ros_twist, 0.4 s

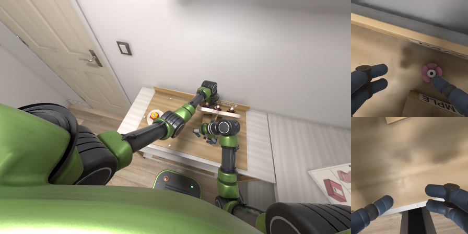R 398 -74 111, 0 0 -100, -17 -99 0, 42, tips 0 -30 130, 12 29 131, -12 29 131. L 706 -50 58, 16 23 -96, 22 -96 -19, 61, tips 0 40 139, 12 -39 140, -12 -38 140. Base. Camera 99 18 811, 49 14 -86, 28 -96 0

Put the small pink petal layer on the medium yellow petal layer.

right_twist: {linear: {x: 0.000, y: 0.000, z: 0.000}, angular: {x: 0.00, y: 0.00, z: 0.00}}
right_gripper: {position: 0.041}
right_thumb: {thumb_x: 0.000, thumb_y: 0.000, thumb_z: 0.000}
right_index: {index_x: 0.000, index_y: 0.000, index_z: 0.000}
right_middle: {middle_x: 0.000, middle_y: 0.000, middle_z: 0.000}
left_twist: {linear: {x: 0.004, y: 0.008, z: -0.018}, angular: {x: 0.00, y: 0.00, z: 0.00}}
left_gripper: {position: 0.061}
left_thumb: {thumb_x: 0.000, thumb_y: 0.000, thumb_z: 0.000}
left_index: {index_x: 0.000, index_y: 0.000, index_z: 0.000}
left_middle: {middle_x: 0.000, middle_y: 0.000, middle_z: 0.000}
cmd_vel: {linear: {x: 0.000, y: 0.000}, angular: {z: 0.000}}
